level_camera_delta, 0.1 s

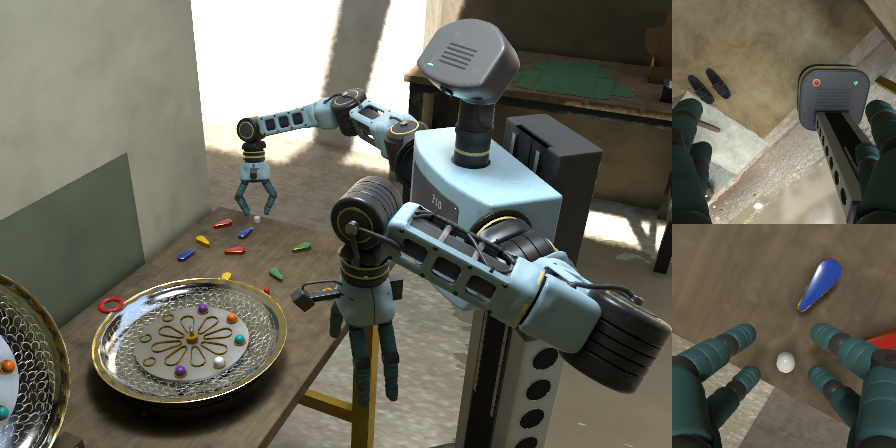R -211 870 1578, 3 96 -28, -100 0 -9, 38, tips 19 -27 131, 19 27 131, -19 27 131, -19 -27 131. L 40 584 656, 0 100 0, -27 0 96, 112, tips 19 66 131, 19 -66 131, -19 -66 131, -19 66 131. Base. Camera 919, 0 50 87, 100 -1 0

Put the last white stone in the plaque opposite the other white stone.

R499510500501500500495t500504500i500495500m500495500r500506500 L500500500500500500500 B500500500
